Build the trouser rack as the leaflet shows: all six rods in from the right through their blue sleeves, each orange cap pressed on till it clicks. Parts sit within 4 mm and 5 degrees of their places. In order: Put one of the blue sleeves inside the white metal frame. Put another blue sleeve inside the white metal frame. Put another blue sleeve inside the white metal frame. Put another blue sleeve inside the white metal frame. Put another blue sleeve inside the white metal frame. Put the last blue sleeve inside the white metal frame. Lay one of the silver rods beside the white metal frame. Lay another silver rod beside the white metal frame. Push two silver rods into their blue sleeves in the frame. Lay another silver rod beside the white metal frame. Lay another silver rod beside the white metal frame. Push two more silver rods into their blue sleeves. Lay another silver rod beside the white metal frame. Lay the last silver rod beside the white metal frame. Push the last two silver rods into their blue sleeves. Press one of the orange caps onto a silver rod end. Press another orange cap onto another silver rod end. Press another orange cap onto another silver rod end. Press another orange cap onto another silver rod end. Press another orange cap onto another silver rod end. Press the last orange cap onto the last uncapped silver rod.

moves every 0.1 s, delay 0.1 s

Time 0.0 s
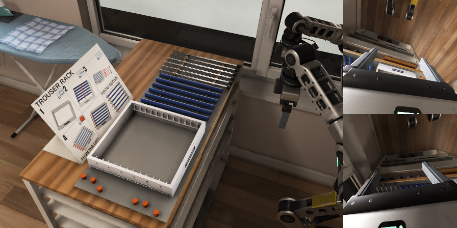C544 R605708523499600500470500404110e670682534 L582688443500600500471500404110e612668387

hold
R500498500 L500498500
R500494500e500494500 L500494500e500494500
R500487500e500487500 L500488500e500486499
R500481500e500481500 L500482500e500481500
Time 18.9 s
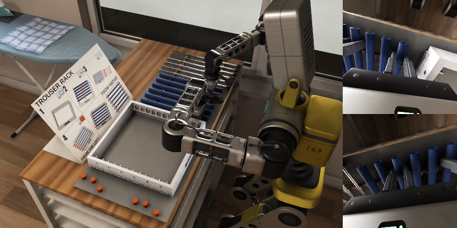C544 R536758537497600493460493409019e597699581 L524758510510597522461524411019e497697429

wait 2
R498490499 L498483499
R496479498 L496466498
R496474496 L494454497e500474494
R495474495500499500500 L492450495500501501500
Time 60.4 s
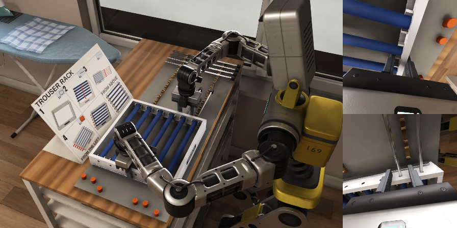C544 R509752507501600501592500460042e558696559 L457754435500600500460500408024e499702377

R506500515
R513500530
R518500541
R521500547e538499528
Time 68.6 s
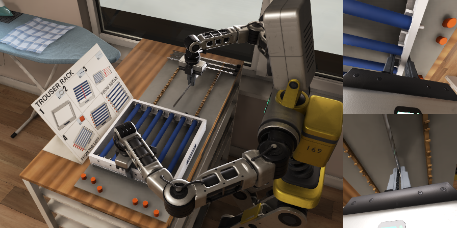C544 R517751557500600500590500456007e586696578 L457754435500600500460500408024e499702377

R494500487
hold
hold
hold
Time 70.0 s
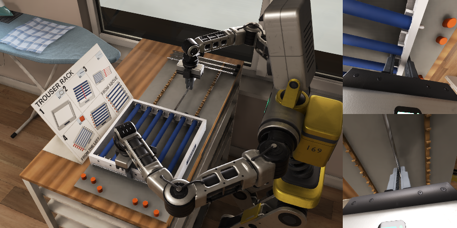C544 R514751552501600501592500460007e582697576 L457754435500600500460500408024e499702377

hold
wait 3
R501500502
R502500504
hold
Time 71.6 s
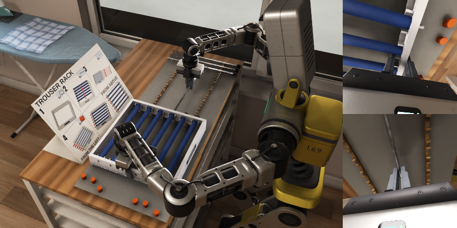C544 R514751552500600501592500460007e582697576 L457754435500600500460500408024e499702377

hold
hold
hold
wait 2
R501500501499499501500
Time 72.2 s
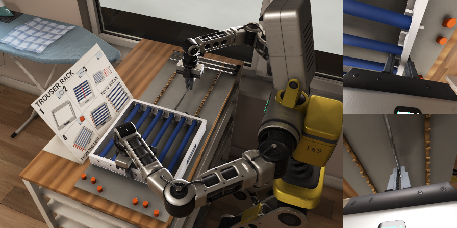C544 R514751552501600501592500460007e582697576 L457754435500600500460500408024e499702377

R501501503
R501501504499500501500
hold
hold
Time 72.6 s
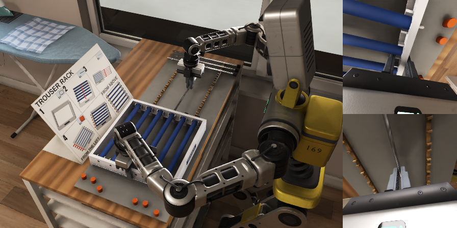C544 R515751553499600499592500461007e583697577 L457754435500600500460500408024e499702377

hold
R500499499
R499498497
R498498496
R498499495
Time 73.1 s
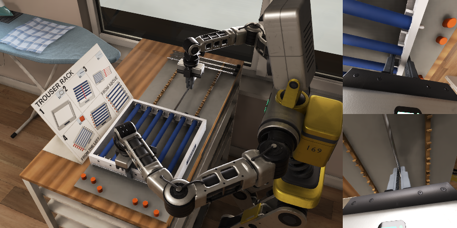C544 R514751552499600499592500461007e583697576 L457754435500600500460500408024e499702377

R498499496
R497500494
R500500500500500500500
L500500500
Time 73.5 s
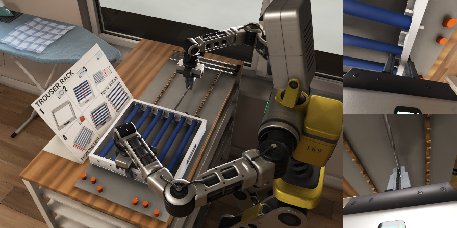C544 R514751552500600500592500460007e582697576 L457754435500600500460500408024e499702377

R500499500
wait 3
R500500500
R501501502
R501502504
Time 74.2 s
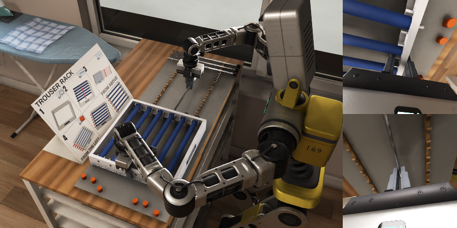C544 R514751552499600499592500461007e583697576 L457754435500600500460500408024e499702377

hold
R501500501
R501500500501500499500
hold
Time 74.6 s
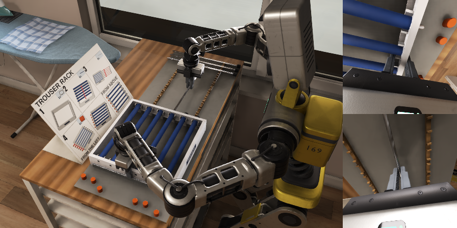C544 R515751553500600499592500460007e583697577 L457754435500600500460500408024e499702377

hold
hold
R499501499
R498502497
R498502496
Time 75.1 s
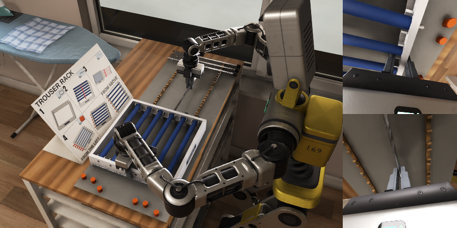C544 R514752552500600500592500460007e583697576 L457754435500600500460500408024e499702377

R498501495
R498500495
R500500500
hold
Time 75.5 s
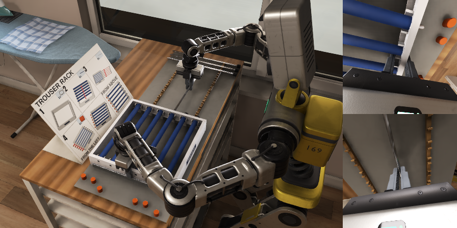C544 R514752552500600501592500460007e582697576 L457754435500600500460500408024e499702377

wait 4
R500499500
R501498501
R503496503500501501500
hold
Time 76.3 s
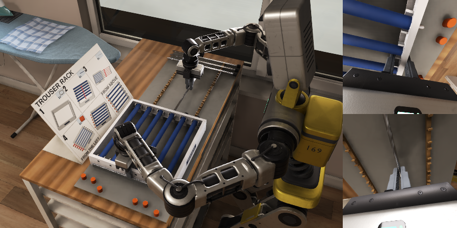C544 R515751552500600500592500460007e583697577 L457754435500600500460500408024e499702377

hold
hold
hold
R498500499
R497499498
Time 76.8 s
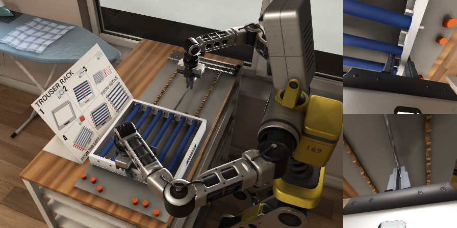C544 R515751552499600500591501460007e583697577 L457754435500600500460500408024e499702377

R497499496
R498500496
R498500495
R500500500
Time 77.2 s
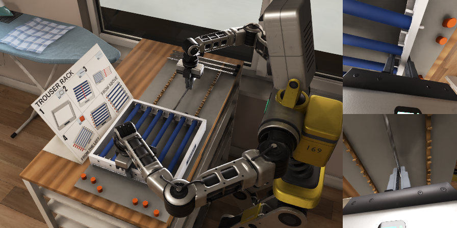C544 R514751552500600500591501460007e582697576 L457754435500600500460500408024e499702377

hold
hold
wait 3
R502500502
R503500503500500499500
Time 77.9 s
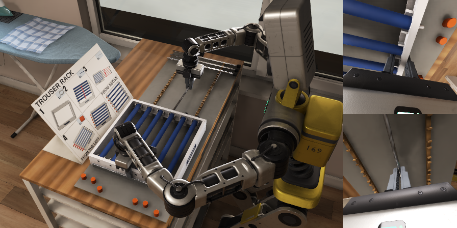C544 R514751552499600500592501460007e582697576 L457754435500600500460500408024e499702377

R503500503
R501500501
hold
hold
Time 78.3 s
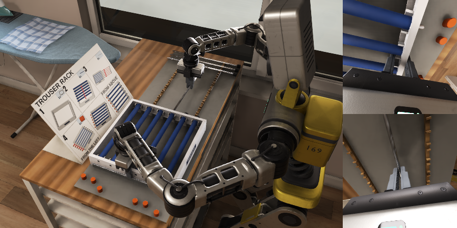C544 R515751553500600500592500460007e583697577 L457754435500600500460500408024e499702377

R500499500503499498500
R500497500506499497500
hold
hold
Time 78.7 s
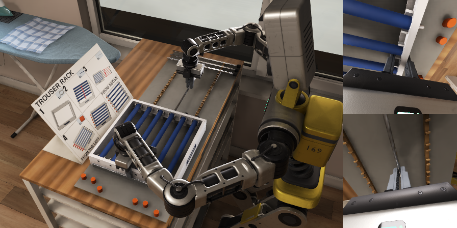C544 R515751553503600506592500460007e581697576 L457754435500600500460500408024e499702377

hold
hold
R499500498
R498500496
R497500495
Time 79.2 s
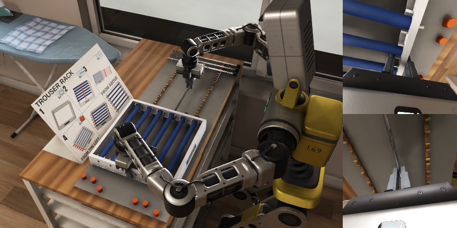C544 R515751552503600505592500460007e581697575 L457754435500600500460500408024e499702377

R498500495
R498500495
R498500496
hold
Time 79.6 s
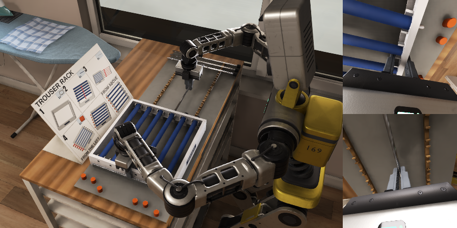C544 R514751550503600506592500460007e579697575 L457754435500600500460500408024e499702377

hold
hold
R497499492
R493499483
R488499472
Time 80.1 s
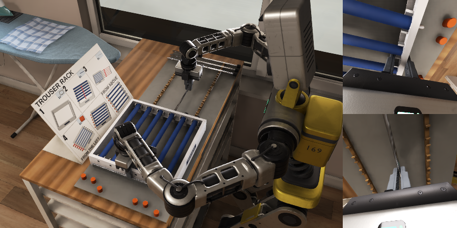C544 R513751549503600506592500460007e578697574 L457754435500600500460500408024e499702377

R484500464
R481499458e470499480
R480499456e469498477
R480499456e470499475
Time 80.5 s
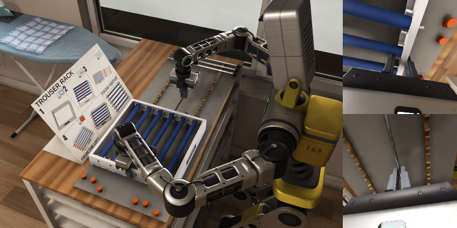C544 R507751534503600506592499460007e567697568 L457754435500600500460500408024e499702377

R481499457e472500474
R484499463e478498476
R488499472500500501515
R493499485
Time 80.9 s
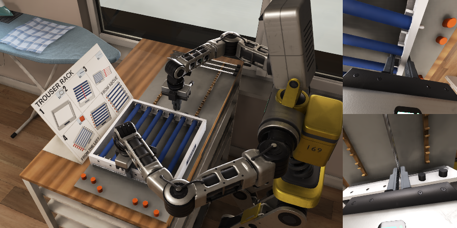C544 R499751516503600506592499460007e555696556 L457754435500600500460500408024e499702377

R498499495499500500500
R500499500
hold
hold
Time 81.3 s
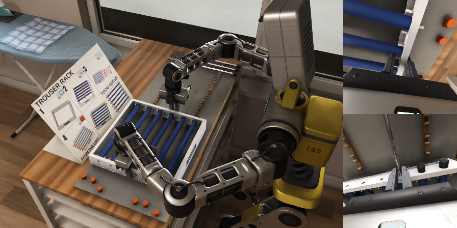C544 R497751512503600506592499460022e552696553 L457754435500600500460500408024e499703377

hold
hold
R504487508500501500500
R508475519500503500500
R513481534500512501500
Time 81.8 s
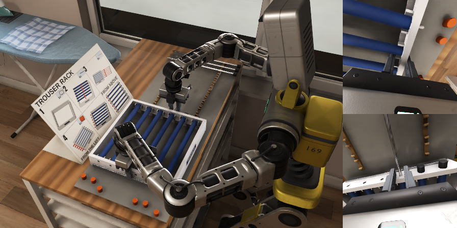C544 R498748513503600506592499460022e553695554 L457754435500600500460500408024e499703377

R518495545500521501500
R520503550500526500500
R520505551499527500500e535500527
R519505551499527501500
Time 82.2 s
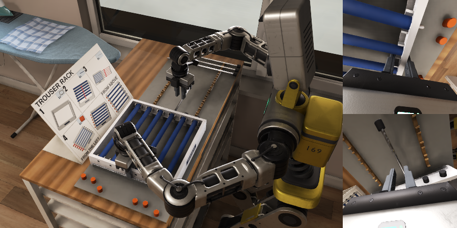C544 R505744531503600505577501436022e565694566 L457754435500600500460500408024e499703377

R519505551500526501500
R519505550500526501500
R519505550500527501500
R519505551500527501500
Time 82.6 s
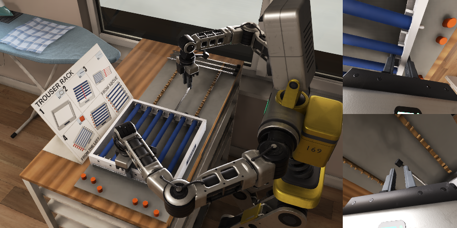C544 R514746557502600502541501409022e583696577 L457754435500600500460500408024e499702377

R519505551500527500500
R519505551500527501500e524499507
R519505550500526501500
R520505551500526501500
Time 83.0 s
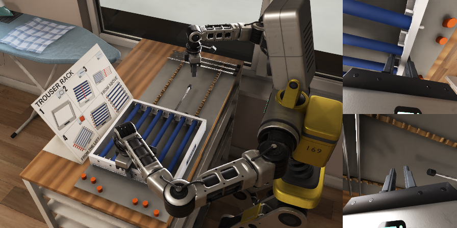C544 R522749579502600500500500400022e594697580 L457754435500600500460500408024e499702377

R519505549500526501500
R516504543500523501500
R513503534500518501500
R507501519500510500500
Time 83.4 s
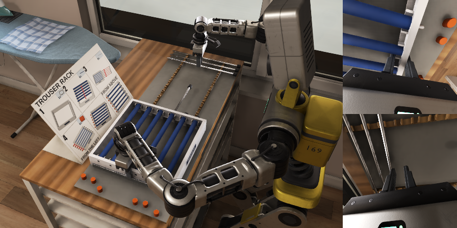C544 R529751597500600499468500405022e599698581 L457754435500600500460500408024e499702377

hold
hold
hold
R500509500
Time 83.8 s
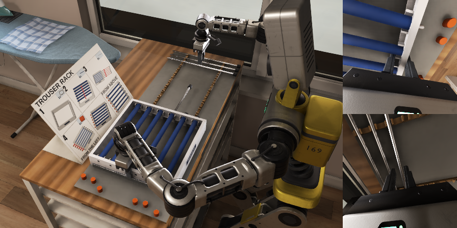C544 R531751602500600499459499409022e599698581 L457754435500600500460500408024e499702377

R500518500
R500521500501500500500
R499518500
R500511500
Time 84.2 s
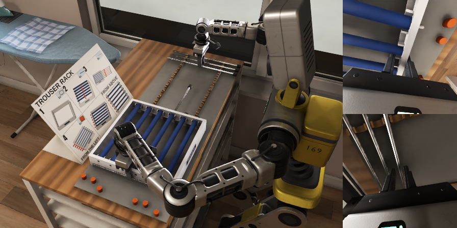C544 R531757602500600500460500409022e599700581 L457754435500600500460500408024e499702377

hold
hold
R500500499500500501478
hold
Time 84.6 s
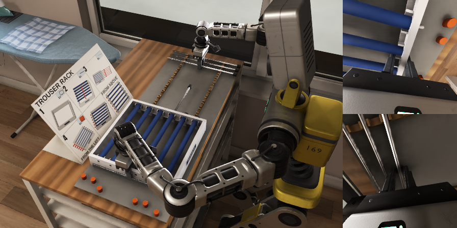C544 R531760602500600500460500409022e600701581 L457754435500600500460500408024e499702377

R500500500
hold
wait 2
R500487500
R499475499500499500500e500488501
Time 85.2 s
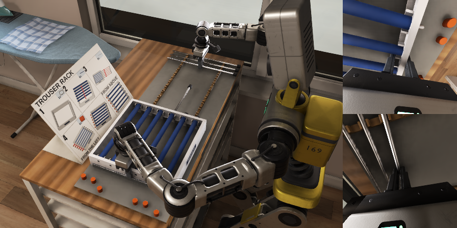C544 R531760602500600500460500409007e600701581 L457754435500600500460500408024e499702377

R496479493500492500500
R491491486500484500500
R487497481500478500500
R485497478500475500500
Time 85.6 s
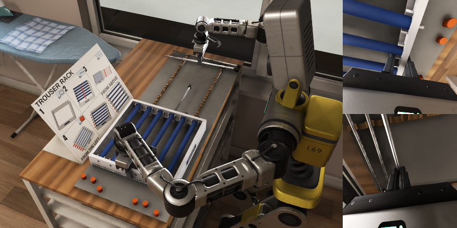C544 R528752598499600500475500403007e598698581 L457754435500600500460500408024e499702377

R485498477500474500500
R485499477500474500500
R485500477500474500500
R485500477500474500500
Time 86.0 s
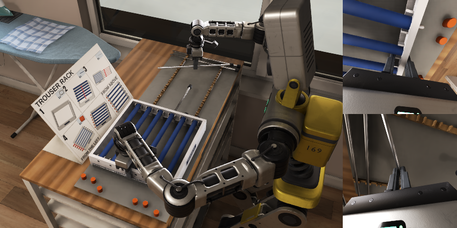C544 R521752588499600500515500401007e593698580 L457754435500600500460500408024e499702377

R485500477500474500500
R485500477500474500500e485498496
R485500477500474500500e485497496
R485499477500474500500e485498495
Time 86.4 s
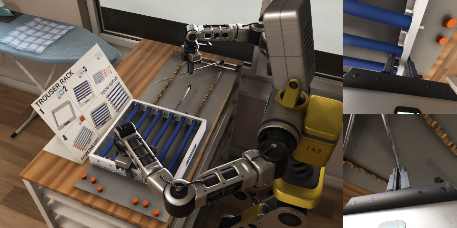C544 R516752579500600500548500412007e588698578 L457754435500600500460500408024e499702377

R485499477500474500500e484499494
R484499477500475500500
R485500477500475501500
R486500477500476501500
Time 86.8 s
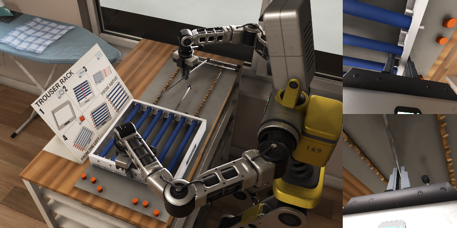C544 R509751569500600500579500438007e581697576 L457754435500600500460500408024e499702377

R487500478500484500500
R489500480500493500500
R494500487500498500500
hold
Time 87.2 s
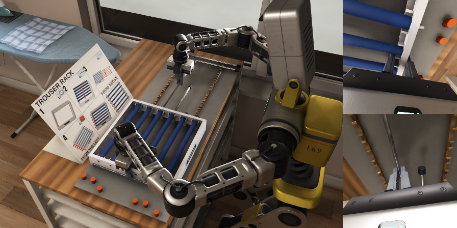C544 R503752559499600500591500460007e575698572 L457754435500600500460500408024e499702377

hold
hold
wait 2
R499500498
R498500497
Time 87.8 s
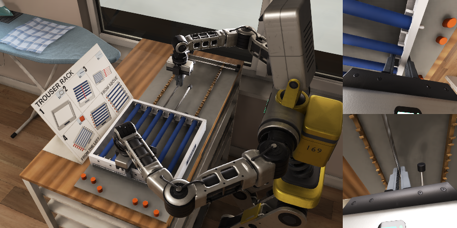C544 R503752558499600499592500460007e574698572 L457754435500600500460500408024e499702377

R498500496500499500500
R498499496
R498499495
R498500495
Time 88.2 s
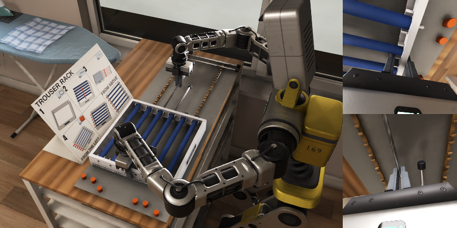C544 R502752556500600499592500461007e573698572 L457754435500600500460500408024e499702377

hold
hold
hold
R496499493
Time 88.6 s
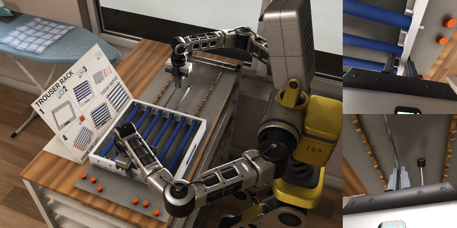C544 R502752555499600499592500461007e572698571 L457754435500600500460500408024e499702377

R492499483
R488499472e483497489
R484500464e478497485
R481500458e475499480
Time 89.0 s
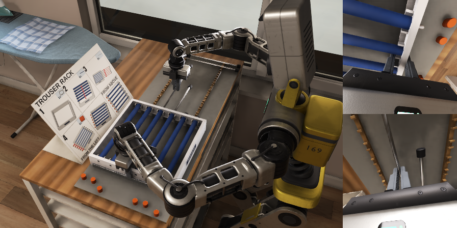C544 R499751548500600500592500461007e568698568 L457754435500600500460500408024e499702377

R481500456e474500478
R480499456e474499475
R481500457e475500473
R484500463e479500476
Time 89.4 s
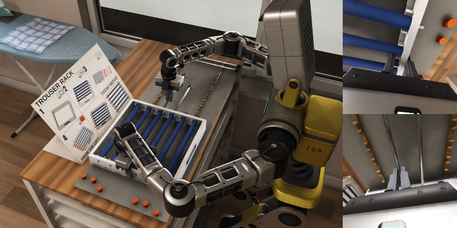C544 R490751529500600500592500460007e557697558 L457754435500600500460500408024e499702377

R488500472500500500535
R494500485
hold
hold
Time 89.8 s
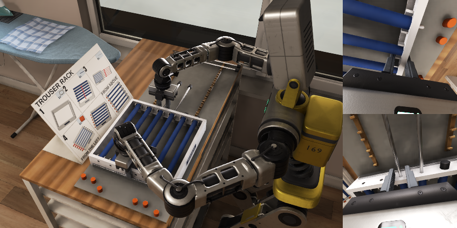C544 R485751517500600500592500460041e550697549 L457754435500600500460500408024e499702377

R501500503
R506500515
R513500529
R518500541
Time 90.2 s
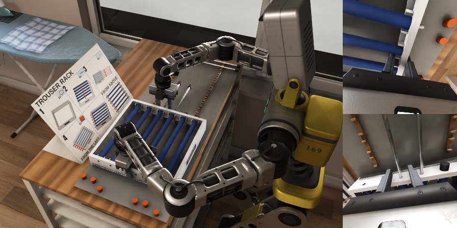C544 R486751520500600500592500461042e551698552 L457754435500600500460500408024e499702377

R520500547
R522500549e530498529
R522500549e530497525
R522499549e530499522
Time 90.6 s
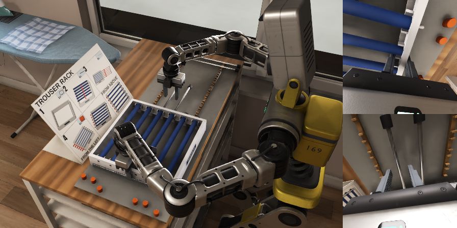C544 R495752539500600500592500461042e563698564 L457754435500600500460500408024e499702377

R522500548e529500519
R522500543e528500517
R523501536e526500514
R523501518
